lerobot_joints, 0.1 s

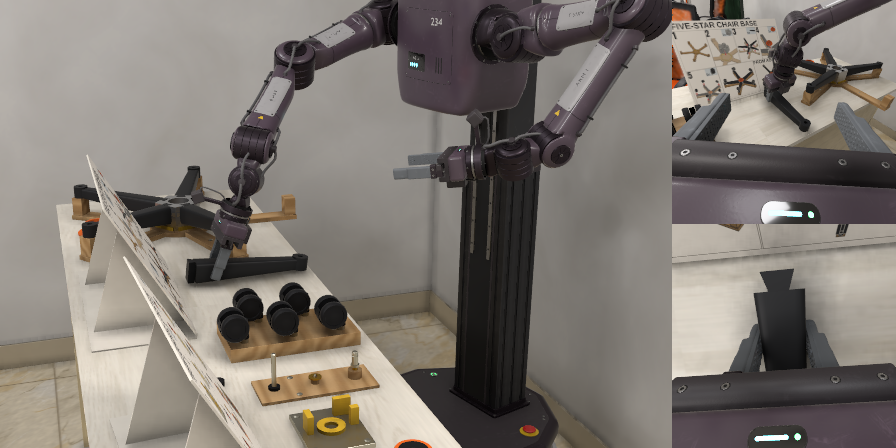R joints 76 -1 -116 40 -52 -10 -27, 656 -65 26, 35 -10 -93, -27 -96 0, 41. L joints 6 109 -68 129 41 31 -116, 380 243 279, 61 -78 -15, -79 -61 -2, 110. Torso joints 756. Base. Camera 1484 1618 735, -53 -79 -31, -83 56 0
{"right_j1.pos": 75.7, "right_j2.pos": -1.1, "right_j3.pos": -116.4, "right_j4.pos": 40.3, "right_j5.pos": -52.0, "right_j6.pos": -9.9, "right_j7.pos": -27.1, "right_grip.pos": 37, "left_j1.pos": 6.4, "left_j2.pos": 108.5, "left_j3.pos": -68.4, "left_j4.pos": 129.0, "left_j5.pos": 41.4, "left_j6.pos": 31.0, "left_j7.pos": -116.1, "left_grip.pos": 100, "t1.pos": 755.6, "forward.pos": 0.0, "left.pos": 0.0, "turn_left.pos": 0.0}

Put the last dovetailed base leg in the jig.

{"right_j1.pos": 79.4, "right_j2.pos": 2.1, "right_j3.pos": -114.3, "right_j4.pos": 46.7, "right_j5.pos": -55.1, "right_j6.pos": -11.0, "right_j7.pos": -24.9, "right_grip.pos": 26, "left_j1.pos": 6.4, "left_j2.pos": 108.6, "left_j3.pos": -68.4, "left_j4.pos": 129.1, "left_j5.pos": 41.5, "left_j6.pos": 31.0, "left_j7.pos": -116.2, "left_grip.pos": 100, "t1.pos": 755.8, "forward.pos": 0.1, "left.pos": 0.0, "turn_left.pos": 0.0}
